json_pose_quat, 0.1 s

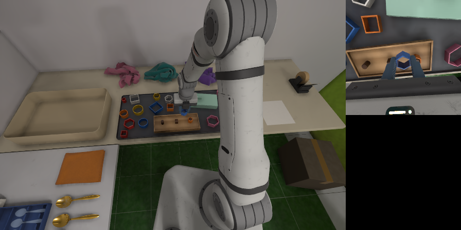R 473 187 888, 1 0 -100, 22 -97 0, 31. Camera -7 163 1559, 55 10 -83, 18 -98 0
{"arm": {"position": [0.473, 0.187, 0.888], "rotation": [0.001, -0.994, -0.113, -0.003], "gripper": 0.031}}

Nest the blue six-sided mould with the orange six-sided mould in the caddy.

{"arm": {"position": [0.459, 0.154, 0.884], "rotation": [-0.001, -0.992, -0.123, 0.000], "gripper": 0.020}}
